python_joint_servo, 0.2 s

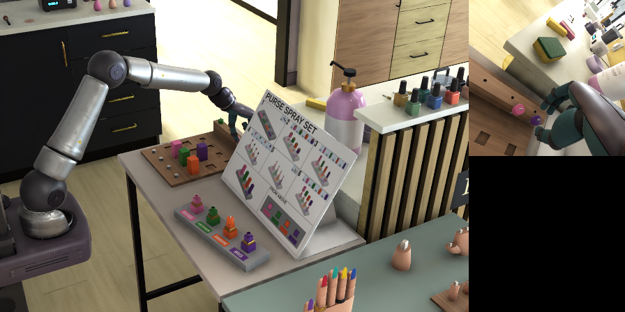R joints -23 43 -11 69 -12 35 23, 716 154 94, 0 -10 -100, 100 0 0, 29, tips 15 25 124, 24 69 125, 6 68 125, -10 41 66, -21 39 60. Torso joints 558. Base. Camera -84 -1344 1033, 39 76 -51, 89 -45 1
arm.servo_j([-0.398, 0.754, -0.196, 1.197, -0.209, 0.609, 0.400])
arm.gripper.move(0.029)
arm.move_thumb(0.015, 0.025, 0.124)
arm.move_index(0.024, 0.069, 0.125)
arm.move_middle(0.006, 0.068, 0.125)
arm.move_ring(-0.010, 0.041, 0.066)
arm.move_little(-0.021, 0.039, 0.060)
torso.move(0.558)
base.move(0.000, 0.000, 0.000)

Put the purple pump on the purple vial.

arm.servo_j([-0.404, 0.775, -0.205, 1.221, -0.213, 0.565, 0.416])
arm.move_thumb(0.014, 0.025, 0.125)
arm.move_ring(-0.010, 0.041, 0.065)
